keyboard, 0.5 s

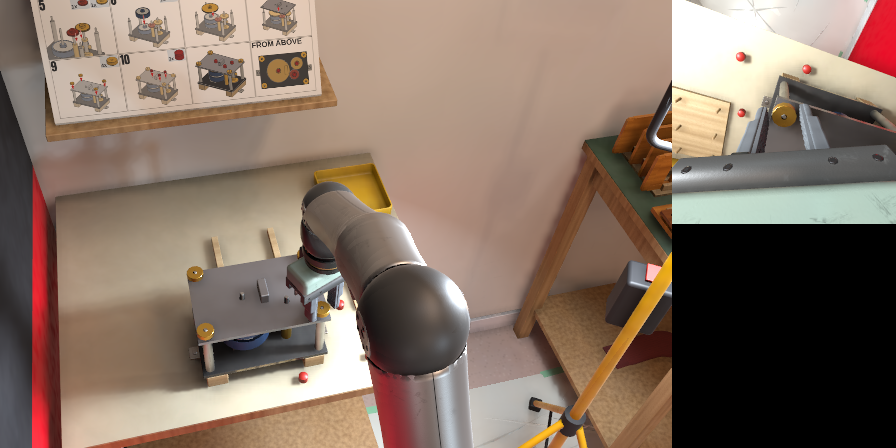R 36 944 670, 0 100 0, -79 0 -62, 34. Base. Camera 1100, 5 74 67, 100 -6 0

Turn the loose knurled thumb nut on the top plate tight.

> f1 q16 x1
